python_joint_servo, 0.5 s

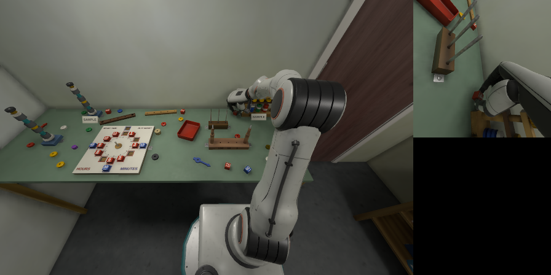R joints 11 25 96 37 41 -115, 743 -39 817, 28 -20 -94, 60 80 0, 8, tips 22 45 176, 22 87 178, 9 62 94, -14 58 84, -30 58 75. Torso joints 347. Base. Head 0 50. Camera 19 156 1410, 64 0 -77, 0 -100 0
arm.servo_j([0.192, 0.430, 1.668, 0.645, 0.715, -2.013])
arm.gripper.move(0.008)
arm.move_thumb(0.022, 0.045, 0.176)
arm.move_index(0.022, 0.087, 0.178)
arm.move_middle(0.009, 0.062, 0.094)
arm.move_ring(-0.014, 0.058, 0.084)
arm.move_little(-0.030, 0.058, 0.075)
torso.move(0.347)
base.move(0.000, 0.000, 0.000)
head.move(-0.001, 0.873)

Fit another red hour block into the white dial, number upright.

arm.servo_j([0.081, 0.331, 1.645, 0.495, 0.814, -1.878])
arm.gripper.move(0.000)
arm.move_thumb(0.023, 0.059, 0.172)
arm.move_index(0.024, 0.073, 0.174)
arm.move_middle(0.009, 0.064, 0.089)
arm.move_ring(-0.014, 0.060, 0.079)
arm.move_little(-0.030, 0.059, 0.073)
head.move(0.002, 0.874)
